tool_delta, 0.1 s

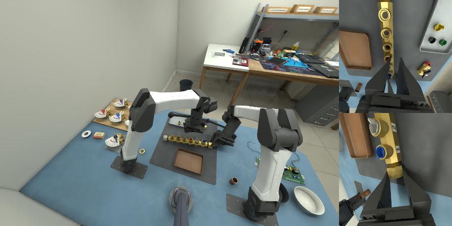R 253 619 343, -39 83 -41, 16 50 85, 31. L 98 544 390, 5 100 -1, 38 -1 93, 20. Camera 645, 0 72 70, 100 0 0

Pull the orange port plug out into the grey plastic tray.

R500500500500500500490 L475480508500503511500
